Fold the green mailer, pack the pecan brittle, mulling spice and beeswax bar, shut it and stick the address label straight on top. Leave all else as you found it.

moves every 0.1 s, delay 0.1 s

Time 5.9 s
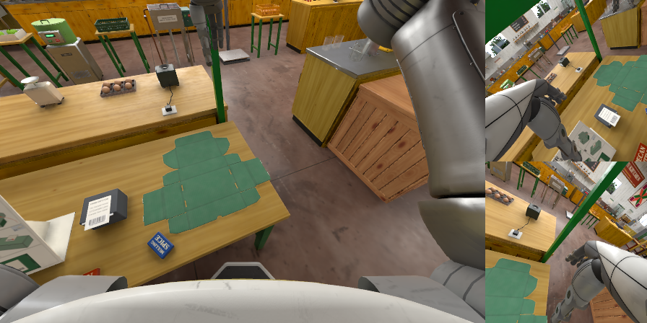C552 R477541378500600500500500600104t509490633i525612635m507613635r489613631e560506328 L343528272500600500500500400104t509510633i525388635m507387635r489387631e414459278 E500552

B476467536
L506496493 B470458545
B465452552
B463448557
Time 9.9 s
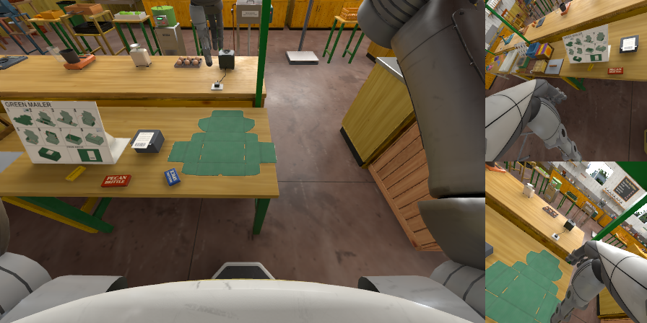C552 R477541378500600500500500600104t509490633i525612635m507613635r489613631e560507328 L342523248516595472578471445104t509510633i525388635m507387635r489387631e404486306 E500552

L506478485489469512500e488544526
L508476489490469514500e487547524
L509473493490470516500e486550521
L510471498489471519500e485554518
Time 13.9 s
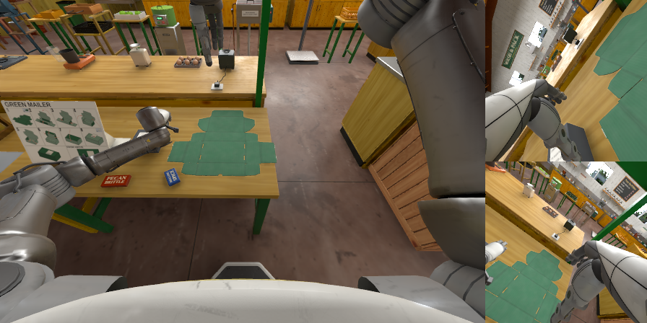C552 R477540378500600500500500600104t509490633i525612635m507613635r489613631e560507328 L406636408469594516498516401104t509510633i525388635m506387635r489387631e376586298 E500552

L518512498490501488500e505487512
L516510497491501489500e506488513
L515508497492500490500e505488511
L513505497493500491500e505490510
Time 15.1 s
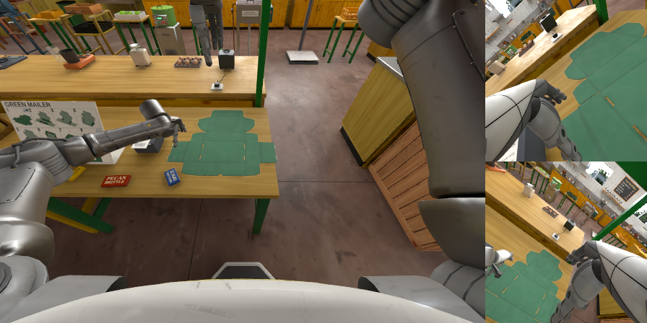C552 R477540378500600500500500600104t509490633i525612635m507613635r489613631e559506328 L419645405500600492498492400104t509510633i525388635m506387635r489387631e378576306 E500552

hold
hold
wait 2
L501498498
L502497497
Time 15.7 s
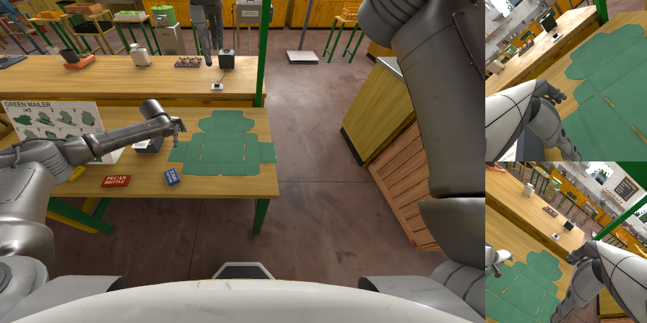C552 R477540378500600500500500600104t509490633i525612635m507613635r489613631e559507328 L419645405500600492498492400104t509510633i525388635m506387635r489387631e378576305 E500552

hold
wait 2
R500500498500500501500
R496502497499500503500
R490506494496501508500e499507503
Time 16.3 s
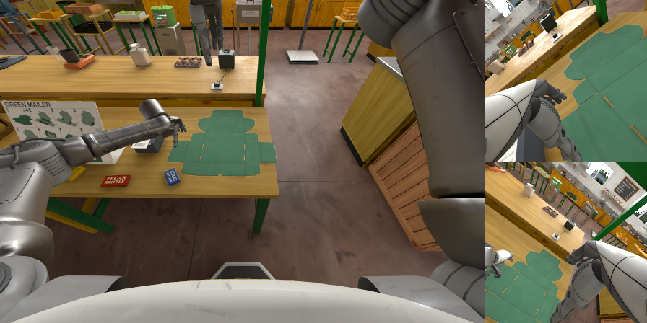C552 R476541378499600500500500600104t509490633i525612635m507613635r489613631e559507328 L420645404500600492498492400104t509510633i525388635m506387635r489387631e378576305 E500552

R483511491493501514500e501510504
R475514487490503520500e503514505
R468515483486505526500e503520507
R463513479481507531500e505523508
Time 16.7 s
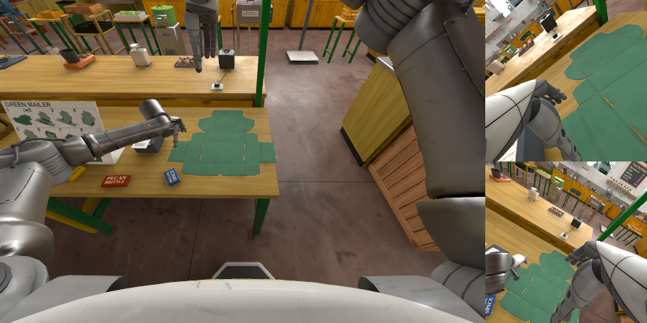C552 R467545374478597489502512599104t509490633i525612635m507613635r489613631e561512330 L420645404500600492498492400104t509510633i525388635m506387635r489387631e378576305 E500552

R459509476475510536500e507527508
R457501476469514540500e509531508
R459492478462519543500e508537509
R464482485455523545500e510539508
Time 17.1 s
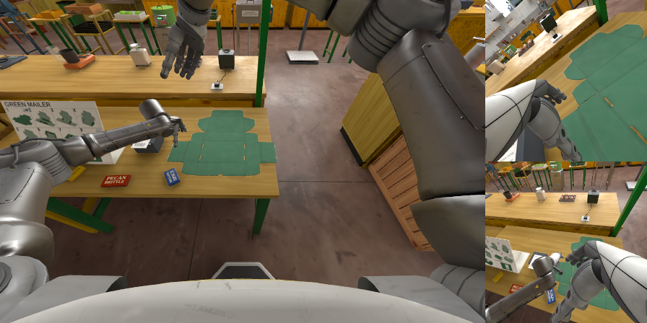C552 R447547364431564466502549587104t509490633i525612635m507613635r489613631e564522333 L420645404500600492498492400104t509510633i525388635m506387635r489387631e378576305 E500552

R472475497447527546500e510541507
R483471514439530546500e512543505
R496474532433532545500e510548504
R511484550427534544500e512550502
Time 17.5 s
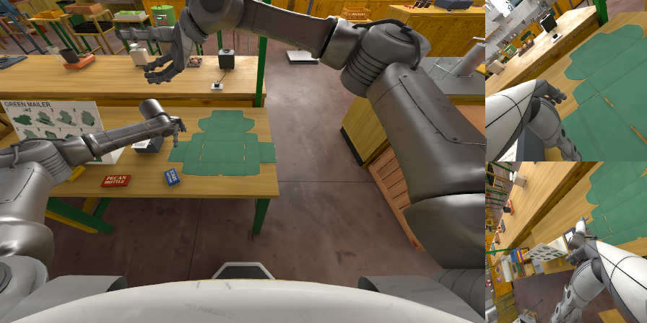C552 R435533366403484483479593531104t509490633i525612635m506613635r489613631e568537335 L420644404500600492498492400104t509510633i525388635m506387635r489387631e377576305 E500552

R526500566422535543500e511551500
R539525576419536543500e512552497
R550552578417537542500e510552495
R558579572418538540500e511551492
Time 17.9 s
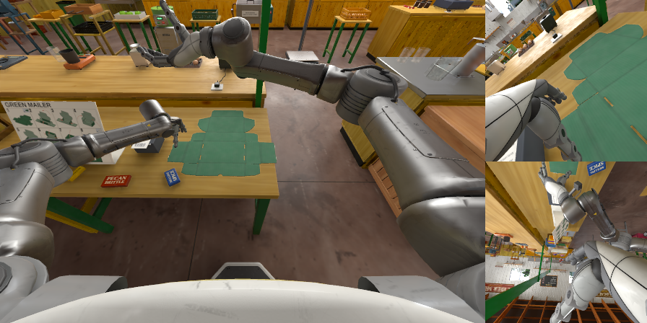C552 R447536397437461567425555462104t509490633i525612635m506613635r489613631e574556334 L420645404500600492498492400104t509510633i525388635m506387635r489387631e377576305 E500552

R563600558420540539500e510549490
R565620539423542535500e510546488
R568619521430544532500e511539488
R570608507439546529500e512531488
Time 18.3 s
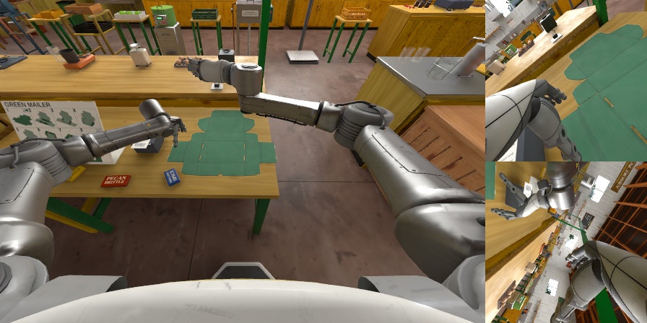C552 R474582420489541590403475500104t509490633i525612635m506613635r489613631e579574329 L420645404500600492498492400104t509510633i525388635m506387635r489387631e377576305 E500552

R570591498448546526500e514522489
R567576491456545522500e513516491
R562564486463542518500e513512492
R555555481468539514500e511510493
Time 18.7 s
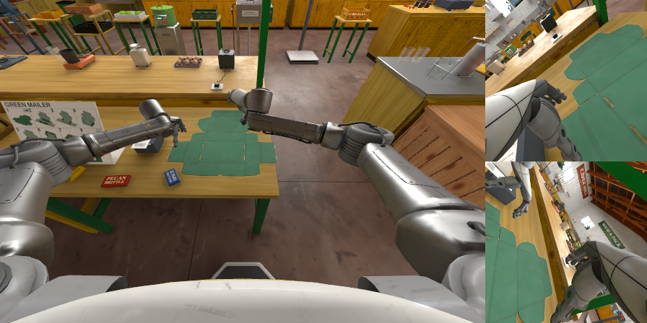C552 R502620418507591540439472574104t509490633i525612635m506613635r489613631e586582325 L419645404500600492498492400104t509510633i525388635m506387635r489387631e377576305 E500552

R548547478473535510500e509508494
R540539478478531507500e506507495
R532530480483526505500e505506495
R524522483487520503500e503504497
